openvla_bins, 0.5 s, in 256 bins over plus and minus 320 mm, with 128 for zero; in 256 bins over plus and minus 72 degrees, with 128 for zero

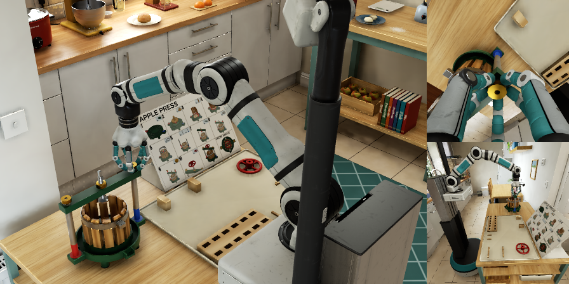R -255 72 1776, 0 85 52, 56 43 -71, 27, tips 0 -21 147, 19 -6 147, 12 17 147, -13 18 147, -22 -7 147. Base. Camera 1251, 0 -85 -52

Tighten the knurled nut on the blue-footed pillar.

128 128 128 128 189 165 16 128 130 127 125 129 126 126 125 126 130 125 126 132 129 126 128 128 128
